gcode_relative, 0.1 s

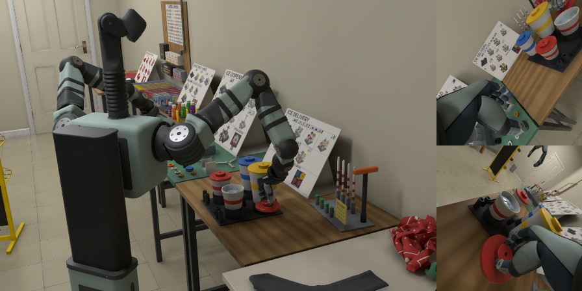R 354 -358 100, 1 -1 -100, 66 75 0, 30, tips 13 19 104, 18 60 105, 4 63 106, -11 56 102. L 534 140 228, 2 1 -100, -64 77 -1, 54, tips 13 -6 104, 18 -72 106, 3 -73 105, -10 -73 102. Base. Camera -1095 -905 813, 85 42 -31, 43 -90 -5

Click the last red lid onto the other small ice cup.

T1 G91 G1 X-13.2 Y16.4 Z10.8 A0.0 B0.1 C3.2 S15.3
